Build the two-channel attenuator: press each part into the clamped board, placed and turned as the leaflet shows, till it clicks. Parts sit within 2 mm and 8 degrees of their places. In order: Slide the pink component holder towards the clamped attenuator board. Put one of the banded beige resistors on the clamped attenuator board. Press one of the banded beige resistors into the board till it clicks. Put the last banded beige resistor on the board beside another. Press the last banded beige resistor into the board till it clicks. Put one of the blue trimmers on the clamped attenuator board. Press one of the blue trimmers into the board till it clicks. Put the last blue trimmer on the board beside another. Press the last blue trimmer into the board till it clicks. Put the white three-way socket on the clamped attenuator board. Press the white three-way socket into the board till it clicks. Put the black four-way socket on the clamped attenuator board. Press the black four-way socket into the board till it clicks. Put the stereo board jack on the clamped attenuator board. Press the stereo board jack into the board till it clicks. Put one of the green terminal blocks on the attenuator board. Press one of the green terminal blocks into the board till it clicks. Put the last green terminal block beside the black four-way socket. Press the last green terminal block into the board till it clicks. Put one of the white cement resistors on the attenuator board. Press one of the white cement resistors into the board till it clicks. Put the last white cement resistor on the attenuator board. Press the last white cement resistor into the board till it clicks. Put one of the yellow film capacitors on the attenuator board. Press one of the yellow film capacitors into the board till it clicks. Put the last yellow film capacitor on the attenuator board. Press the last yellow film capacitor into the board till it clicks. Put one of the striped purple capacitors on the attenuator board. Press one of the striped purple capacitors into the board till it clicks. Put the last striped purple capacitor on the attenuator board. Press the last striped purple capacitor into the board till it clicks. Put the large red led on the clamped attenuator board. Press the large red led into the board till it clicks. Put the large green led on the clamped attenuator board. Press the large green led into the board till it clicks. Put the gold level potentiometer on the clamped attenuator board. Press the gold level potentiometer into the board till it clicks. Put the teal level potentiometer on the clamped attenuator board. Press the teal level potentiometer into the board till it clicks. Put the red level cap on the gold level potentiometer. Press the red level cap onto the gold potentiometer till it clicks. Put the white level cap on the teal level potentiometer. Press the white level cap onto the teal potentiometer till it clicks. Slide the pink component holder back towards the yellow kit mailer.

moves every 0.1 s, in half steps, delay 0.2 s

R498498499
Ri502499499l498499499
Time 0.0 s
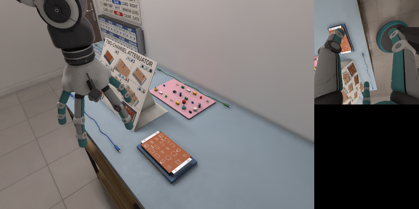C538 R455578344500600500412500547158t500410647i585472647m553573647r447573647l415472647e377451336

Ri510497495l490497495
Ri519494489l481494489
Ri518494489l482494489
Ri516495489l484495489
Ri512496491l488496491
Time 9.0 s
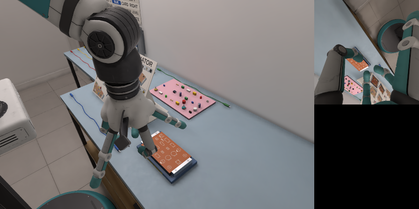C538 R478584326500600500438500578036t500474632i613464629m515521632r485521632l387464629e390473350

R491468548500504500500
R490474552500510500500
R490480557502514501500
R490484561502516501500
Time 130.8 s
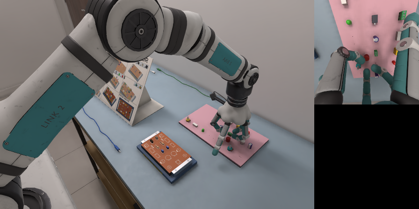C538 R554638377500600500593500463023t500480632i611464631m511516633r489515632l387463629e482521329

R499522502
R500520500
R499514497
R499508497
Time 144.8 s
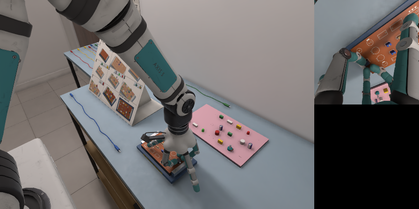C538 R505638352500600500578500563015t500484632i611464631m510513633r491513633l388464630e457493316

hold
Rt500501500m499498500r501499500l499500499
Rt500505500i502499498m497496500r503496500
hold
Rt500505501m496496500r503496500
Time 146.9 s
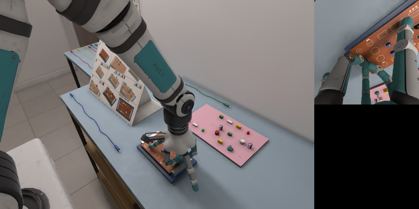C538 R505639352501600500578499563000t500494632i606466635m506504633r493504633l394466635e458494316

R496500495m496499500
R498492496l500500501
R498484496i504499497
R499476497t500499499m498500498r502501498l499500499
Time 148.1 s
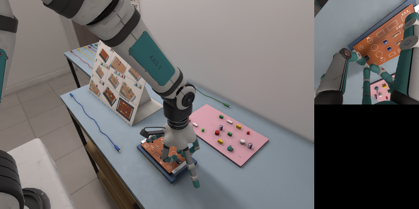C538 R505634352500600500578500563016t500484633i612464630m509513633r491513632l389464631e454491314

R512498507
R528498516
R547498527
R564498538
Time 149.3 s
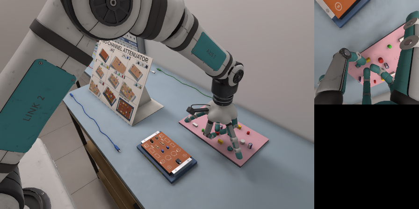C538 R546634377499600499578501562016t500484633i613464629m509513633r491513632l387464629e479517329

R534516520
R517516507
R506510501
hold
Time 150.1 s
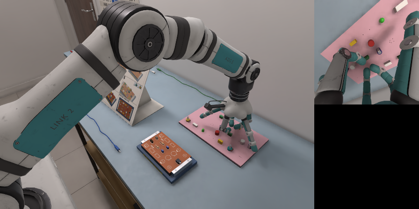C538 R558639384500600500578500562016t500484633i613464629m509513633r491513632l387464629e484527333

R499522497
R499518497
R499514497
R498510499
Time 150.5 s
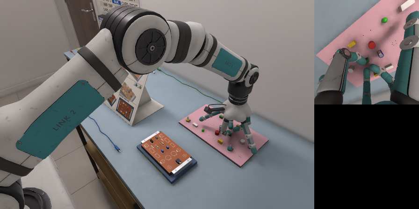C538 R558643384500600500577500564016t500484633i613464629m509513633r491513632l387464629e485529334

hold
hold
Rt500502500m499498500r501499500
Rt500505500m497495499r502496500
Rt500505500
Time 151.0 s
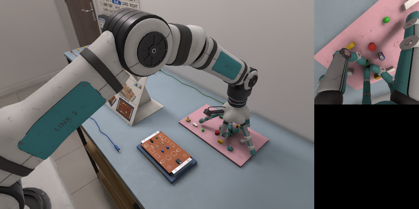C538 R557645385500600500577500564016t500484633i613464629m509513633r491513632l387464629e485530334

Rt500505500m497496500r503496500
Rt500505500m497496500r503496500
Rt500501499m499499499r501499499
R499500497t500501498i498500502l502501502
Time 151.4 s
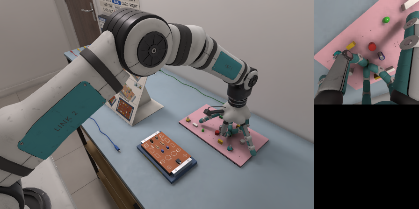C538 R557644385500600500577500564007t500489634i613464629m507509634r493510634l387464629e485530334

Ri496501504l504501503
Ri495501504l505501504
Ri498501502l504501503
hold
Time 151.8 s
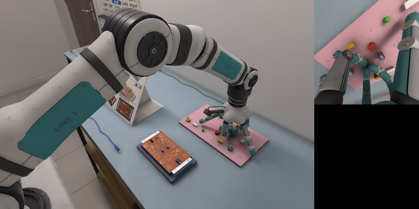C538 R557645385500600500577500564007t500489633i610464632m507509633r492510633l391465632e485530334

R499496497i498501501l502501502
R499482497i499500500
R497468498
R489460498i499500501m498499498
R480458498
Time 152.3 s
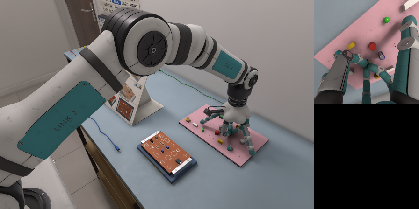C538 R558642384500600500577500564007t500489632i607465634m507509633r492510633l393465634e485528333

R469460498
R457468498
R445474498
R437480497
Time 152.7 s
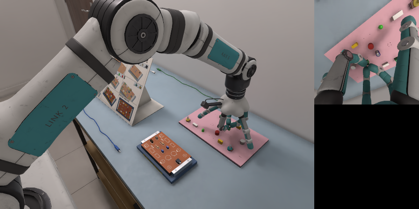C538 R552634384500600500577500564007t500489632i607465635m507509633r492510633l394466635e479520332

R425486498
R413492498
R395496496
R382498495
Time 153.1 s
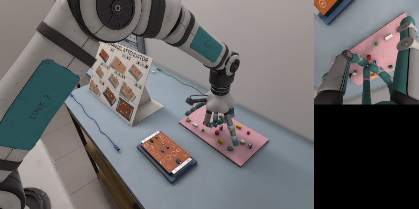C538 R537631384500600500577500564007t500489632i606465635m507509632r492510633l394466635e470509330

R378498495499502502500
R380500494
R394504495
R411510497
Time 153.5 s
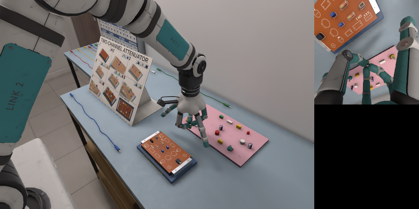C538 R511631384500600499577500563007t500489632i606465635m507509632r492510633l394466635e457499328

R437516497
R457520498
R479520497502500501500
R493518496
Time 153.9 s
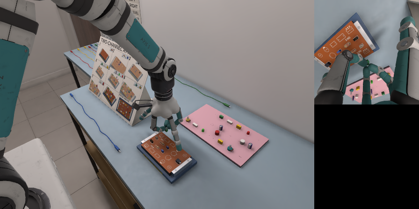C538 R494634384500600499577500563007t500489632i606465635m507509632r492510633l394466635e451497329

R499508497
hold
R499498497
hold
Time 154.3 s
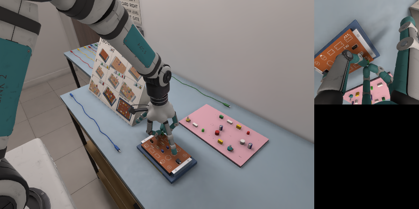C538 R492637384500600500577500563007t500489632i606465635m507509632r492510633l394466635e452498330

hold
R498500499498502503500
R498500499495502504500
R501502498496500502500
R499504497t500501500m499498499
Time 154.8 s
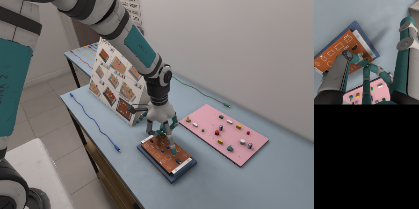C538 R492637384498600498578503563007t500489632i606465635m507509632r492510633l394466635e452498331

R499504497
R499502497
hold
hold
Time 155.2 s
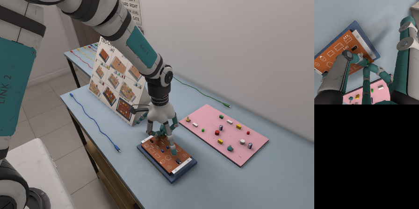C538 R491638384498600497578504563007t500489633i606465635m507509633r493510633l394466635e453499331

Rm499499499
Rm500499500
Rt500499500m500501500r500501500
Rm501501500r499501500
Rt500498500
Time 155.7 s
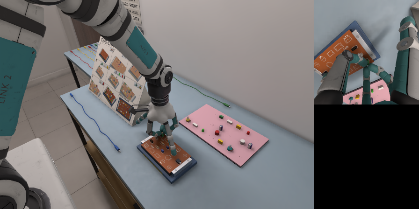C538 R491638384498600497578504563007t500489633i606465635m507509633r493510633l394466635e453499331

Rt500497500i503499498m501502500r499502500l497499498
Ri505499496m501502500r500501500l495498496
Ri505498496l495498496
Rl497499497
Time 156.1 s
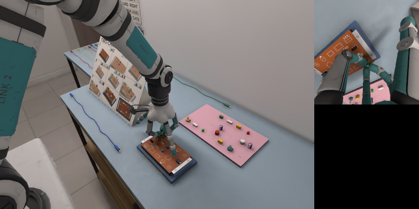C538 R491638384498600497578504563011t500487633i608465634m508510633r492511633l392465634e453499331

R499496497i502499498
R500492496l498499498
R499488495i502500498l497499497
R498488496
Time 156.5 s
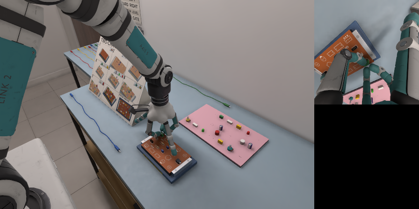C538 R491638383498600497578504563013t500486633i611464631m509511633r492512633l390464632e452499331

hold
Ri503499497
Rt500502500i503499497m499499500r501498500
Rt500506500m497496500r503496500
Ri502499498r503496500
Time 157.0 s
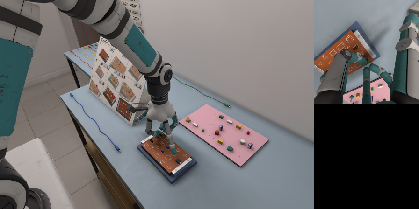C538 R491637383498600497578504563012t500486633i611464631m509511633r492511633l389464631e452498330

Rt500506500m497496500r503496500
Rt500506499m496495500r504495500
Rm495495501r505495501
Rt500502499i501500499m497499498r502498498l499500499
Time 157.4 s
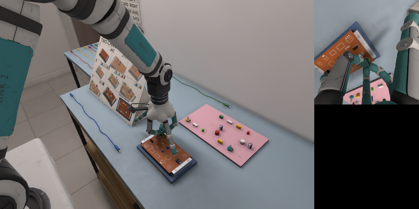C538 R491637383498600497578504563001t500493633i612464630m507507634r494507634l389464631e452498330

Rt500503498i499500501m496498496r503498496l500500499
R501500498m496498496r503498496l501500500
R501504498i499500501
R499508497i499500501l499500499
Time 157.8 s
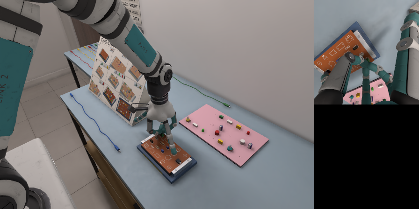C538 R491637383498600497578504563000t500495633i611464631m507506634r494506634l392465633e452498330

R499510497
R499514497i499501501
R499518495
R497522494
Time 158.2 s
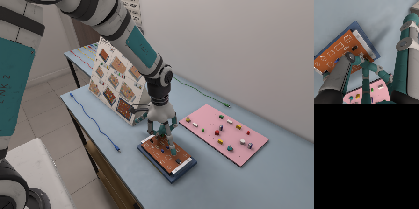C538 R492638384498600498578503563000t500495633i610464632m506505633r493505633l394466635e453499331

hold
R497518494i499500501
R497510494
R497500494
